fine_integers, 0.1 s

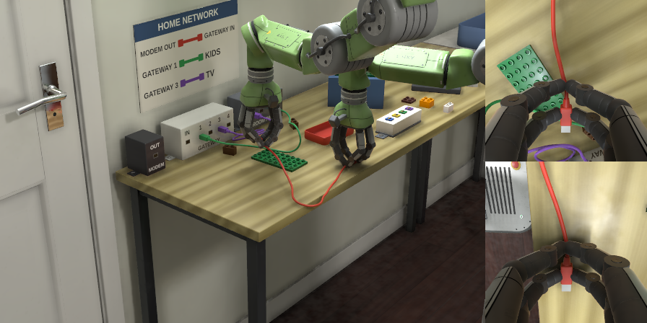R 399 -97 17, 0 0 -100, 100 6 0, 0, tips 19 -5 147, 18 5 146, -18 12 146, -18 -12 146. L 561 45 71, 0 0 -100, 49 87 0, 0, tips 18 6 147, 18 -8 147, -18 -11 145, -18 12 146. Base. Camera -513 1264 756, 62 -67 -42, -74 -67 -2
39894,-9681,1673,21535,22846,23,0,1855,-499,14692,1842,490,14611,-1842,1171,14611,-1842,-1163,14577,56072,4500,7050,8031,30371,68,0,1816,576,14668,1842,-783,14718,-1842,-1123,14546,-1842,1217,14569,0,0,0

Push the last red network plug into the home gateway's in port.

39987,-9343,3110,21241,23133,16,0,1828,3028,12088,1842,-4000,10667,-1842,-3507,10961,-1842,3391,10957,55848,4971,7367,7902,30417,68,0,1838,-2958,12069,1842,3950,10678,-1842,3291,11121,-1842,-3274,11126,-5,0,0
